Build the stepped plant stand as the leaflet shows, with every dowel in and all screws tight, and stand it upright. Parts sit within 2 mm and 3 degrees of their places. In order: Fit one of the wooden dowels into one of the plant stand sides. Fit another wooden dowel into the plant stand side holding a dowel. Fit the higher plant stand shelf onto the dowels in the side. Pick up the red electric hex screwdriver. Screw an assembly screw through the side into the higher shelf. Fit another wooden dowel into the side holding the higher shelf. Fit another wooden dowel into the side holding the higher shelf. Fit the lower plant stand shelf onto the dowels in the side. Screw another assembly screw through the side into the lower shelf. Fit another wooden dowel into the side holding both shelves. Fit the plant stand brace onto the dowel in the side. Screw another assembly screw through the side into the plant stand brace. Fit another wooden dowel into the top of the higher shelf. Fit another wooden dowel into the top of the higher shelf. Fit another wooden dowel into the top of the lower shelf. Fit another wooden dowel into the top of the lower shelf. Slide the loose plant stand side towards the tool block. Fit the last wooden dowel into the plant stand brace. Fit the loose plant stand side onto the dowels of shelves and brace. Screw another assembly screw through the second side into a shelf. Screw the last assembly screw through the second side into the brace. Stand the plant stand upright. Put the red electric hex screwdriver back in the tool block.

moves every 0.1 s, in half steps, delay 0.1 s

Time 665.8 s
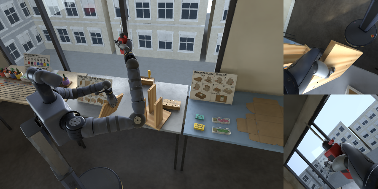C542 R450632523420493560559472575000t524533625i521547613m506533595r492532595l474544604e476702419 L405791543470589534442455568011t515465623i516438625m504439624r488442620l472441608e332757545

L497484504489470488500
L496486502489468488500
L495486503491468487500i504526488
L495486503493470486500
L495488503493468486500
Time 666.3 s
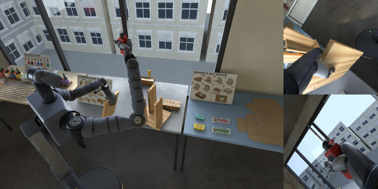C542 R450632523420493560559472575000t524533625i521547613m506533595r492532595l474544604e476702419 L404788543475595516420470551012t516465624i520438625m505439624r488441621l472441608e325760543

L495488503493468486500t503464481i500524490r500503499
L492486502494468488500
L493486499495468487500i497521491
L493486499496468488500i493518493l501501500
L493486499498466488500
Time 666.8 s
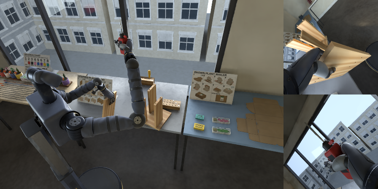C542 R450632523420493560559472575000t524533625i521547613m506533595r492532595l474544604e476702419 L403786544484599504405483526012t516465624i523438625m504439625r487440622l472441608e316764539

L495484498498466488500i497522491
L495482496498468488500i498525489
L495478494499468489500
L494476492500466491500
L494474489501464493500i494522491e494518471
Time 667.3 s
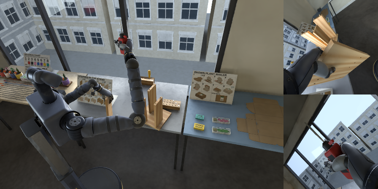C542 R450632523420493560559472575000t524533625i521547613m506533595r492532595l474544604e476702419 L402782543494600499400494495012t516465624i526439626m505439625r488440622l473440609e311768534

L495470487503464492500
L496462484502466495500
L496456484503466496500i499526489
L498454483503468496500t503466482i501527488m500510496r500502500
L500458482501472497500
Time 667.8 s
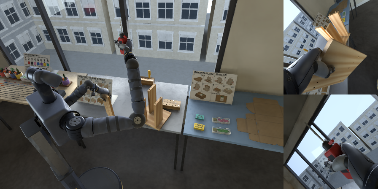C542 R450632523420493560559472575000t524533625i521547613m506533595r492532595l474544604e476701419 L401773540500600500406500466011t516464623i520437626m504439625r488441621l473442608e313771529

L499466485500480500500
Lr500504499
hold
L499498498500500500500i502527488m501509496
hold
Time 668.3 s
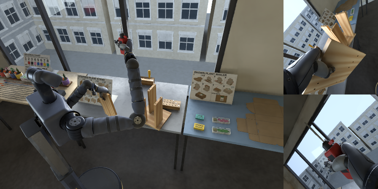C542 R450632523420493560559472575000t524533625i521547613m506533595r492532595l474544604e476701419 L401769538500600500411500454011t516465623i519437626m504439625r487442622l473442608e318771528

hold
Li497523490r501505499
B500500498
B500500492
Lt501464481i494521491 B500500482
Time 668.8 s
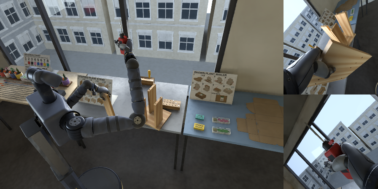C542 R450632522421493561560472575000t524533625i521547613m506533595r492532595l474544604e476701418 L402769537500600500411500455012t517466624i526439626m504439625r487440623l473441609e319771528

B500500473
R501498493 B500500464
R502498492 L501494495i497524489r500504498 B500500456
B500500448
B500500441
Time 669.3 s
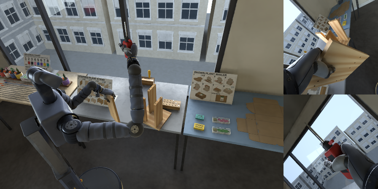C542 R460632508429493570569472567000t524533625i521547613m506533595r492532595l474544604e474702405 L414769529500600500406500466011t516465623i521438626m504439625r487441623l473441608e328771530

Lt502465482r501506498 B500500435
R496496495 B500500430
B500500425
L500496497 B500500422
R497498495 B500500420
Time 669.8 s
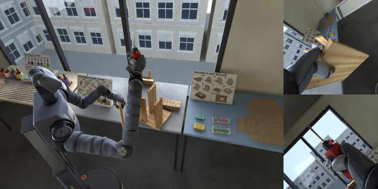C542 R476632471452493587585472545000t524533625i521547613m506533595r492532595l474544604e458702366 L438769505500600500400500495011t516465624i521438626m504440625r487442622l473441608e358771530

B500500418
B500500417
B500500418
B500500420
B500500423
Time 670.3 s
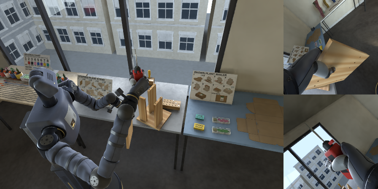C542 R481632429480493598594472517000t524533625i521547613m506533595r492532595l474544604e432702334 L455769472500600500403500525011t516465624i521438626m504440625r487442622l473442608e386771521

B500500427
B500500432
B500500438
B500500444
R497498506 B500500451
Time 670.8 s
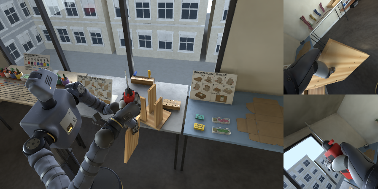C542 R475632395505493600596472493000t524533625i521547613m506533595r492532595l474544604e404702316 L460769444500600500412500548011t516465624i521438626m504440625r487442622l473442608e405771507

B500500459
L498496504 B500500468
B500500477
B500500486
R500496506 L498496504
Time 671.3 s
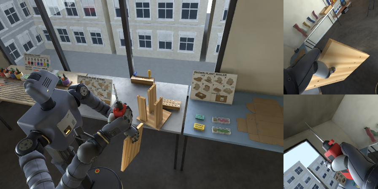C542 R470632381516493598594472483000t524533625i521547613m506533595r492532595l474544604e391702310 L460769431500600500418500558011t516465624i521438626m504440625r487442622l473442608e413771500

B503500499
R498498504 Lt501465482i498525489m500508497 B508500501
B513500501
B517500501
Li494521490m501507497 B522500500
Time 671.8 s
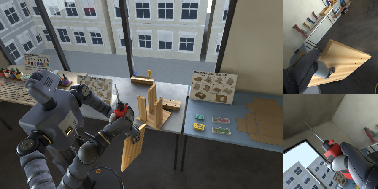C542 R474632380516493598594472483000t524533625i521547613m506533595r492532595l474544604e395701308 L465769430500600500418500558012t515467624i526440625m504440625r487441623l473441609e417771499

B527500500
B532500500
Lt504464482i501525489 B536500500
Li503526488r501503499 B540500500
R502500500 L502496500 B544500500
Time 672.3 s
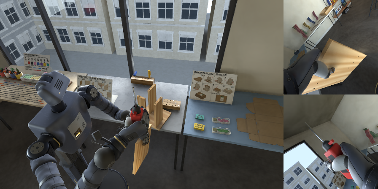C542 R491632375516493598594472483000t524533625i521547613m506533595r492532595l474544604e412701303 L482769424500600500418500558012t514466624i517438625m504440625r487443622l473442608e434771493

B548500500
B552500500
Li500524489r500505497 B556500500
B559500500
Lt504464482r500506497 B562500500
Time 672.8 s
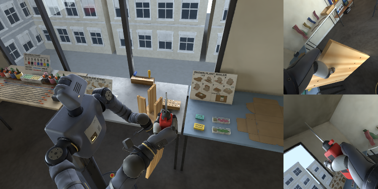C542 R518632366516493598594472483000t524533625i521547613m506533595r492532595l474544604e440702294 L509768416500600500418500558012t514467624i529441625m505440625r487440622l473440609e462771485

Lt504462481i491517493 B564500500
Li490513494m500505498 B566500500
Lt505460480i492515493r501508497 B568500500
Lt506463481i497522490m500506497 B570500501
Lt505465482i498526489m500508497 B572500501
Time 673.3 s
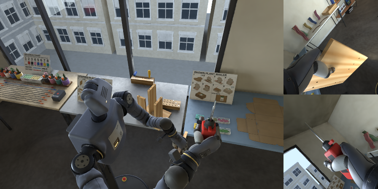C542 R549632356516493598594472483000t524533625i521547613m506533595r492532595l474544604e467702285 L540768406500600500418500558012t514465624i523437626m504439625r487442622l473441608e489771476

B573500500
B573500500
B574500500
Li504527488m501506497r501502500 B574500500
B573500500
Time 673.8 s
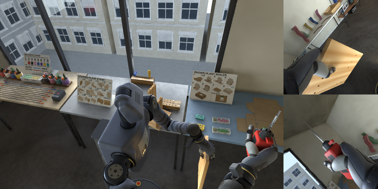C542 R591632342516493598594472483000t524533625i521547613m506533595r492532595l474544604e512702270 L581769392500600500418500557011t516465624i517438625m504441625r487445621l473442608e534771461

B572500500
Lt501464481i498525488r500503499 B572500500
Li497523489r500505497 B571500501
B569500501
Li495522490r501507497 B567500500
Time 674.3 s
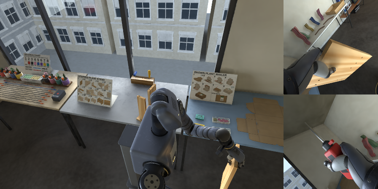C542 R628632331516493598594472483000t524533625i521547613m506533595r492532595l474544604e549702259 L618769380500600500418500557012t517466624i525439625m504440624r487441622l473441608e570771449

B564500500
B561500500
Li504526489r501504499 B559500500
B556500500
B553500500
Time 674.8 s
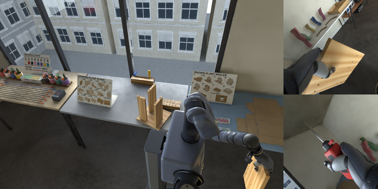C542 R659632320516493598594472483000t524533625i521547613m506533595r492532595l474544604e580702249 L649769370500600500418500557011t516466624i521438625m504440624r488443622l473442608e602771439

Li499525489r500504498 B549500500
Li497523490r500506497 B545500500
B540500500
Li501525489 B536500500
Lt502465482i504527488m500506498 B532500500
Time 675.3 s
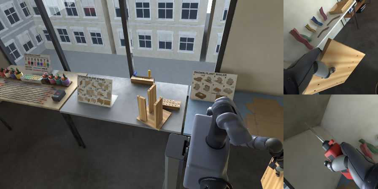C542 R682633313516493599594472483000t524533625i521547613m506533595r492532595l474544604e602702241 L672769363500600500418500557011t515465624i516438625m504440624r488445621l473442608e624771432

B528500501
B523500501
B518500500
Li500525488 B513500500
B508500500
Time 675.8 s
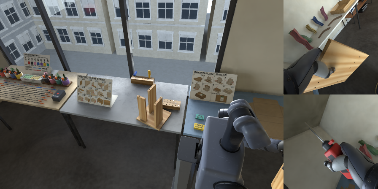C542 R693633310515493599595472483000t524533625i521547613m506533595r492532595l474544604e614702238 L683769359500600500418500557012t515466624i521438626m504440625r487443622l473442608e635771429

hold
Li495520491 B502500503
B503500508
B506500514
Li500523490 B509500520
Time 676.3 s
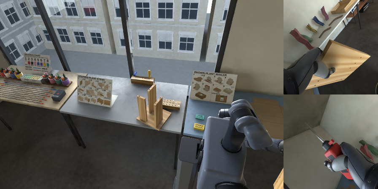C542 R695632312513493599595472485000t524533625i521547613m506533595r492532595l474544604e618702238 L684768361500600500417500556012t515466624i519439625m504440625r487443621l473441608e636771429

Li501525489r501504498 B512500525
R504500504 L502498502 B515501531
Li503526488r500503499 B517501537
Li499523490 B519501541
B522501545
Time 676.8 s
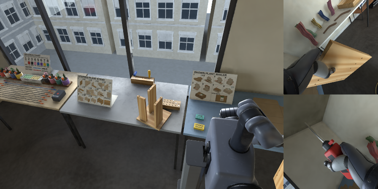C542 R709632326501493600596472497000t524533625i521547613m506533595r492532595l474544604e641701244 L692769374500600500411500545012t515467624i525440625m504440625r487441622l473441609e635771435

Li495520491 B525501550
Lt503462480i491515493r501507497 B526502555
B528502560
R498498506 L499496504t506463481i497521490 B530502563
Lt505465482i498525489r501505498 B532502566
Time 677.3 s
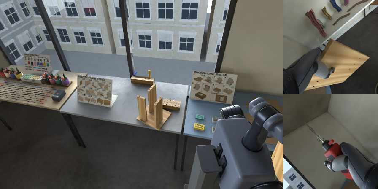C542 R728632355480493598594472517000t524533625i521547613m506533595r492532595l474544604e679701259 L701769398500600500403500525012t514465623i522438625m503439625r487442621l473441608e632771446

B534502571
B535503574
Lt504465483i504527488 B536503577
B537503578
L496496502 B539503579
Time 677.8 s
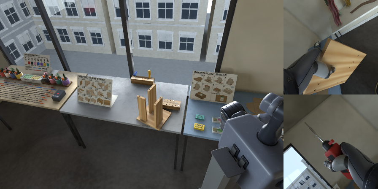C542 R743632397453493588586472543000t524533625i521547613m506533595r492532595l474544604e723701292 L705769431500600500400500497011t516466624i521438625m504440625r487443621l473442608e625771457

Lt501465482i499524489r500503499 B540503582
L496496502i497522490 B540503584
B540504586
Lt504464482i503525489 B540504587
B541504585
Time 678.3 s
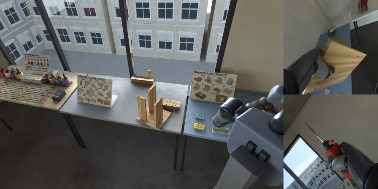C542 R744632448428493569567472568000t524533625i521547613m506533595r492532595l474544604e759701342 L698769468500600500406500465012t514466624i516439625m503440625r487443621l473442608e613771468

B541504583
B540504584
B539504583
B539504581
B539504579
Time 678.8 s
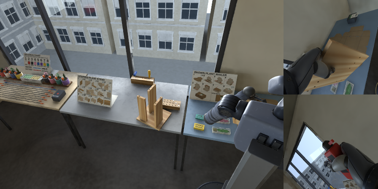C542 R730632497410493542543472586000t524533625i521547613m506533595r492532595l474544604e777701401 L679769501500600500422500437012t514466624i518439625m504440625r487442621l473442608e599771474

B537503577
B536503575
B535503573
B533503570
B531503565
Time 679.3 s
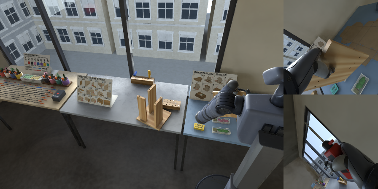C542 R704633535401493515516472595000t524533625i521547613m506533595r492532595l474544604e777701457 L654769525500600500443500418012t514466624i518439625m504440625r487442621l473442608e585771476

B530503560
B528502555
B526502551
L503494496 B523502547
B521502542
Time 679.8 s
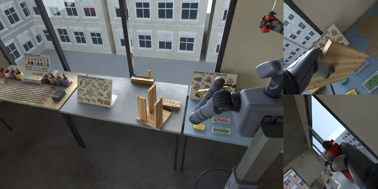C542 R677633558401493492495472596000t524533625i521547613m506533595r492532595l474544604e765701498 L631769537500600500463500407012t514466624i518439625m504440625r487442621l473442608e575771474

B519502537
R502496492 B517501532
L501496496 B514501526
B511501522
B509501519
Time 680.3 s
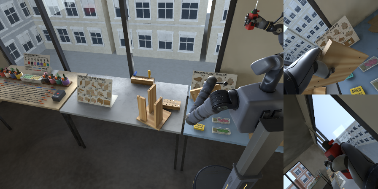C542 R660632569402493480483472594000t524533625i521547613m506533595r492532595l474544604e756701519 L617769542500600500475500403012t514466624i518439625m504440625r487442621l473442608e569771473

R505496493 L504494495 B506501514
B504501508
R502498494
hold
hold
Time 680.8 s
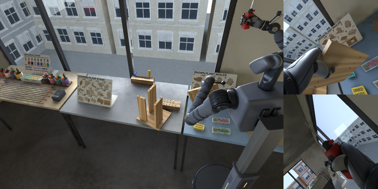C542 R657632571403493478481472594000t524533625i521547613m506533595r492532595l474544604e754702524 L615769543500600500477500403012t514466624i518439625m504440625r487442621l473442608e568771473

hold
hold
L498496499
hold
hold
